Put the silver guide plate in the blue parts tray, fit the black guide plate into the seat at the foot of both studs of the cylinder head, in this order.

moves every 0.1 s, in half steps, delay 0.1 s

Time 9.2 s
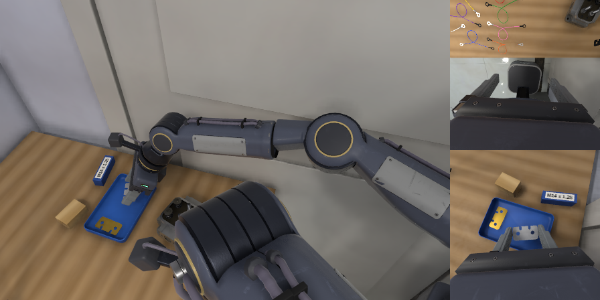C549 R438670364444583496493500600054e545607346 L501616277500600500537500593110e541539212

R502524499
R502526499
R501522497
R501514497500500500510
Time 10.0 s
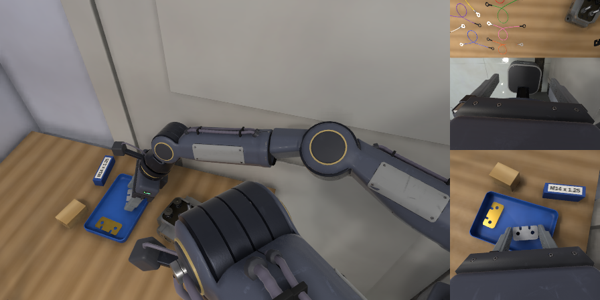C549 R438677364444583496493500600059e544611345 L501616277500600500537500593110e541539212

hold
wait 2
R501482497501500502480
R503466498
R523456501501508497500e523460521
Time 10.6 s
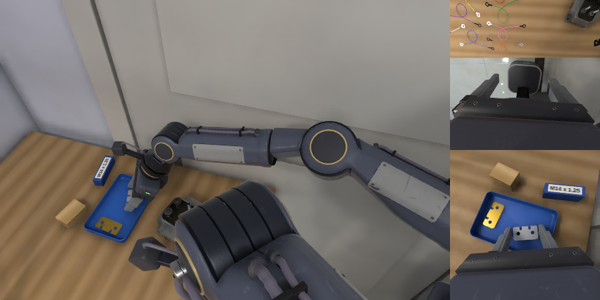C549 R438676364444583496493500600050e544611345 L501616277500600500537500593110e541539212

R546458504499522494500e537434529
R571466508500542491500
R593480510498560488500
R604488510496572484500
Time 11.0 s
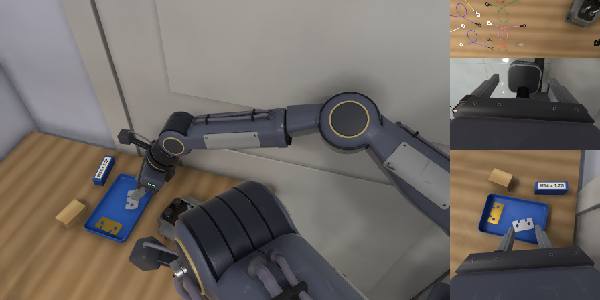C549 R446668365447585505509500600043e552596350 L501616277500600500537500593110e541539212

R607492511494576485500
R606494509492574486500
R606494509490574487500
R605494507489574488500e519456480
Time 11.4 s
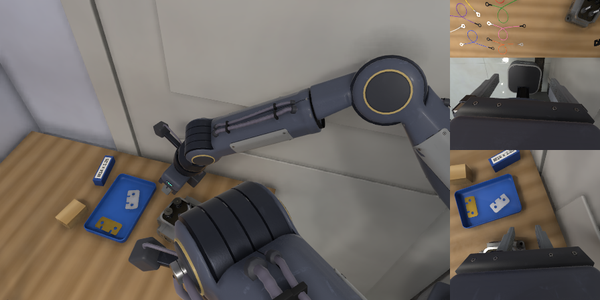C549 R465666368462589524553500585043e557574344 L501616277500600500537500593110e541539212

R607494506487574489500e523464487
R605494503485572490500
R604496501484572493500
R598502499485566494500
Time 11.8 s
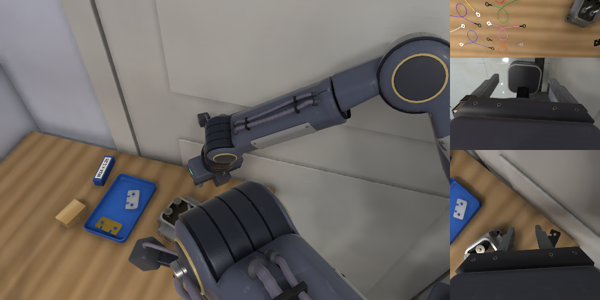C549 R491665370487594530592500540043e562565340 L501616277500600500537500593110e541539212

R589512498487556498500
R559520499492534498500
R527524499
R509516500
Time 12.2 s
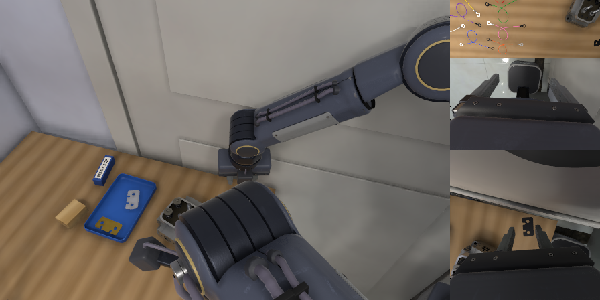C549 R508667370499597525600500502043e567561340 L501616277500600500537500593110e541539212

R503504498500500500500
hold
R501498497
R501500497
R501512497
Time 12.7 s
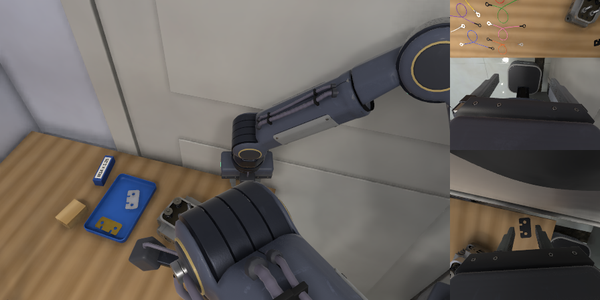C549 R509670370500597524600500501043e567561340 L501616277500600500537500593110e541539212

R501524497
R501532497
R499534498
R502528499
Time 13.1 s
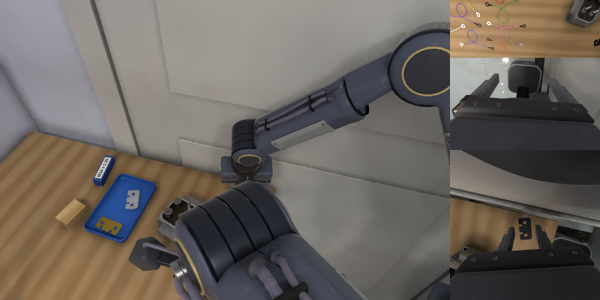C549 R509674370500597524600500501043e565564341 L501616277500600500537500593110e541539212

R502516499
hold
hold
R501500497500500500478
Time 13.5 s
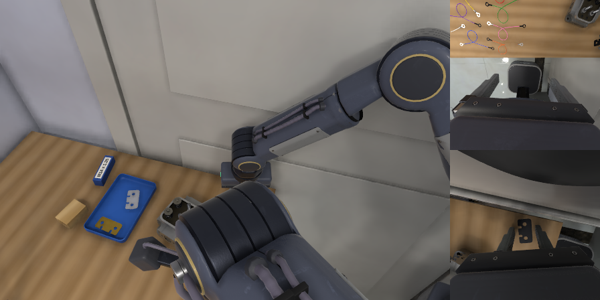C549 R509678370500597524600500501043e563566341 L501616277500600500537500593110e541539212

hold
hold
hold
hold
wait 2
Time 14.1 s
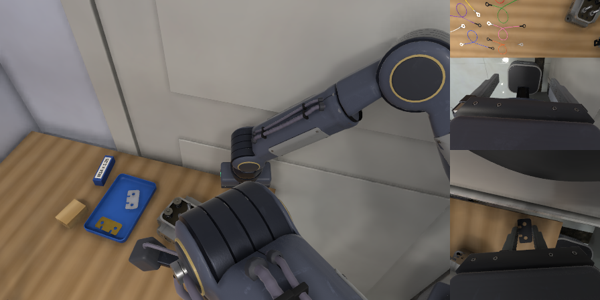C549 R509678370500597524600500501029e563566341 L501616277500600500537500593110e541539212

R502500499500500500492
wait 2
R502486499
R499470498500502500500
R489444488501510502500
R476428477501518502500e506478483
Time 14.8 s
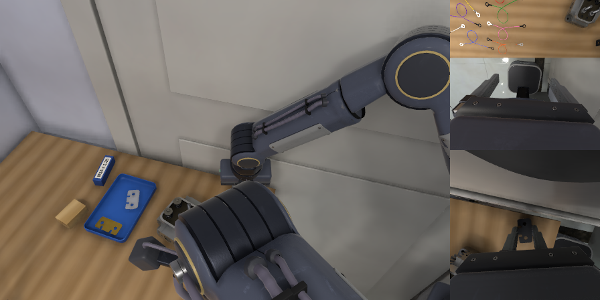C549 R509675370500597524600500499029e564564341 L501616277500600500537500593110e541539212

R458428466500528500500
R443440456499534498500
R434452448500534500500
R430460445500534500500
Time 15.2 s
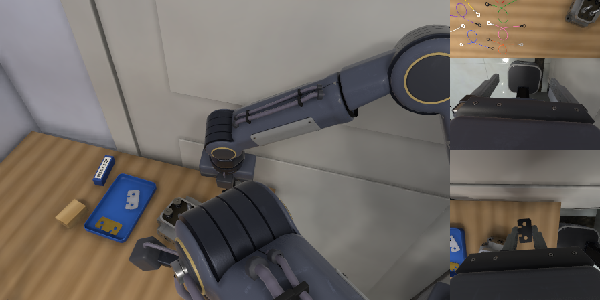C549 R499661362505597523598500478029e562561335 L501616277500600500537500593110e541539212

R429462444500536500500
R429464444500536500500
R434472448501530502500
R441484453501526502500
